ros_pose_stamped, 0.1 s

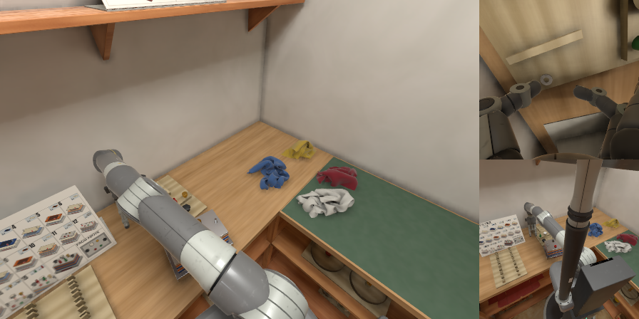R 792 196 908, -3 0 -100, -99 14 3, 51, tips 0 -41 167, 30 125 157, 0 33 161, -30 121 160. Base. Head -35 41. Camera 9 109 1719, 62 -43 -66, -57 -82 0
pose: {position: {x: 0.7918, y: 0.1964, z: 0.9077}, orientation: {x: 0.657, y: -0.753, z: -0.012, w: 0.009}}
gripper: {position: 0.0506}
thumb: {thumb_x: 0.0000, thumb_y: -0.0412, thumb_z: 0.1667}
index: {index_x: 0.0303, index_y: 0.1247, index_z: 0.1569}
middle: {middle_x: 0.0000, middle_y: 0.0327, middle_z: 0.1607}
ring: {ring_x: -0.0303, ring_y: 0.1209, ring_z: 0.1604}
base: {forward: 0.0000, left: 0.0000, turn_left: 0.000}
head: {pan: -0.604, tilt: 0.720}

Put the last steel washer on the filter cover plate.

pose: {position: {x: 0.7977, y: 0.1962, z: 0.9076}, orientation: {x: 0.657, y: -0.753, z: -0.012, w: 0.009}}
gripper: {position: 0.0397}
thumb: {thumb_x: 0.0000, thumb_y: -0.0322, thumb_z: 0.1577}
middle: {middle_x: 0.0000, middle_y: 0.0298, middle_z: 0.1597}
ring: {ring_x: -0.0303, ring_y: 0.1243, ring_z: 0.1572}
